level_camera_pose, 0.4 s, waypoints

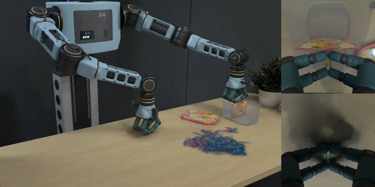R 28 562 1161, 0 100 0, 68 0 74, 0, tips 19 -7 109, 19 8 109, -19 7 109, -19 -8 109. L 433 496 1344, 0 100 0, -84 0 -54, 0, tips 19 7 109, 19 -8 109, -19 -7 109, -19 7 109. Camera 554, 0 32 95, 100 -1 0
R507640540500600500568500574000t500500500i500500500m500500500r500500500 L608624586500600500416500446000t500500500i500500500m500500500r500500500

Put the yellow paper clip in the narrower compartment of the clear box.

R507641540500600500568500573018t500489500i500510500m500512500r500489500 L608624586500600500416500445018t500511500i500490500m500489500r500511500
